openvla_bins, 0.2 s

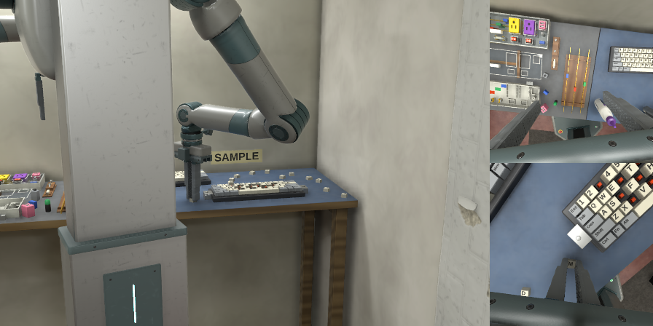R -163 103 1754, 0 97 24, 74 16 -65, 16. L -547 -150 1716, 0 97 23, 89 -10 44, 128. Base. Camera 1334, 0 -97 -24

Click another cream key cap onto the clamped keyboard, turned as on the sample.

128 118 126 128 128 128 19 128 128 128 128 128 128 255 128 128 128
